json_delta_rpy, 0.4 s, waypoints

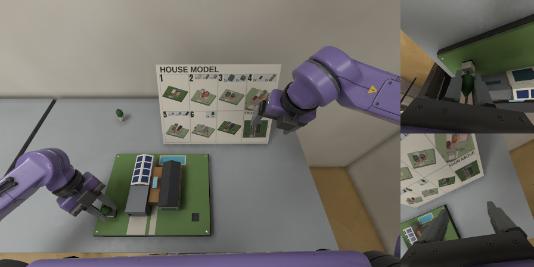R 424 -200 1043, 29 4 -96, -25 -96 -11, 80. L 253 267 867, -27 -38 -88, 82 -58 0, 24. Base. Head -1 55. Camera 122 -2 1435, 57 -1 -82, -3 -100 0

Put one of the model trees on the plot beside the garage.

{"right": {"position": {"x": 0.0, "y": -0.1, "z": 0.0}}, "left": {"position": {"x": -0.4, "y": -1.0, "z": -4.2}, "grip": 0.16}}
